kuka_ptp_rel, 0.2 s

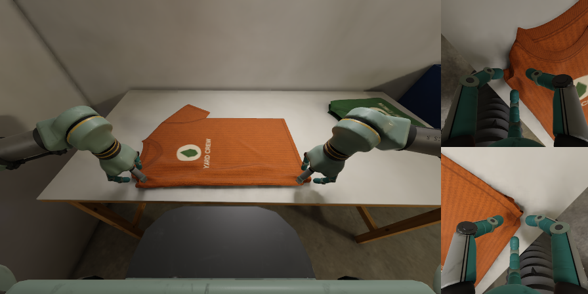R joints 96 67 -99 135 -128 101 37, 374 -298 850, 12 0 -99, -99 1 -12, 45, tips 0 -30 147, 26 15 146, -26 15 147. L joints 79 66 -78 135 -135 113 31, 376 291 851, 12 0 -99, 99 0 12, 45, tips 0 31 147, 26 -15 147, -26 -15 146. Torso joints 265. Base. Head 0 48. Camera 103 0 1299, 67 0 -74, 0 -100 0

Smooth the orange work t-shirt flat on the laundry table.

R: PTP_REL {A1 1.65, A2 -1.13, A3 0.62, A4 -2.75, A5 2.60, A6 1.99, A7 -2.76}
R: GRIP(46.7)
L: PTP_REL {A1 2.05, A2 -1.04, A3 0.20, A4 -2.39, A5 1.68, A6 1.99, A7 -2.29}
L: GRIP(47.0)
